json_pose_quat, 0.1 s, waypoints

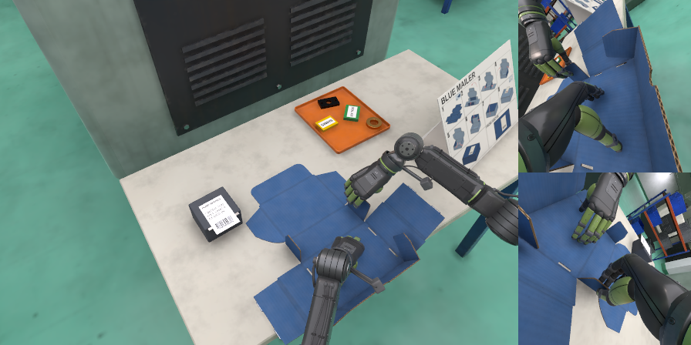R 640 -128 61, 22 1 -98, -2 100 1, 9, tips 15 36 125, 21 61 125, 4 59 126, -12 57 122, -28 61 109. L 513 14 14, 3 -3 -100, -42 91 -4, 96, tips 15 13 123, 21 -106 124, 4 -106 125, -13 -107 122, -28 -105 102. Base. Camera 223 414 989, 56 -29 -77, -52 -85 -6
{"right": {"position": [0.640, -0.128, 0.061], "rotation": [0.111, -0.009, 0.994, 0.004], "gripper": 0.009, "thumb": [0.015, 0.036, 0.125], "index": [0.021, 0.061, 0.125], "middle": [0.004, 0.059, 0.126], "ring": [-0.012, 0.057, 0.122], "little": [-0.028, 0.061, 0.109]}, "left": {"position": [0.513, 0.014, 0.014], "rotation": [0.012, -0.216, 0.976, -0.016], "gripper": 0.096, "thumb": [0.015, 0.013, 0.123], "index": [0.021, -0.106, 0.124], "middle": [0.004, -0.106, 0.125], "ring": [-0.013, -0.107, 0.122], "little": [-0.028, -0.105, 0.102]}, "base": [0.000, 0.000, 0.000]}

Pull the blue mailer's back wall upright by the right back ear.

{"right": {"position": [0.641, -0.127, 0.061], "rotation": [0.110, -0.007, 0.994, 0.005], "gripper": 0.000, "thumb": [0.015, 0.041, 0.125], "index": [0.021, 0.056, 0.125], "middle": [0.004, 0.053, 0.126], "ring": [-0.012, 0.051, 0.122], "little": [-0.028, 0.055, 0.109]}, "left": {"position": [0.512, 0.015, 0.001], "rotation": [0.005, -0.211, 0.977, -0.004], "thumb": [0.017, 0.009, 0.124], "middle": [0.003, -0.108, 0.126], "ring": [-0.012, -0.107, 0.122]}}
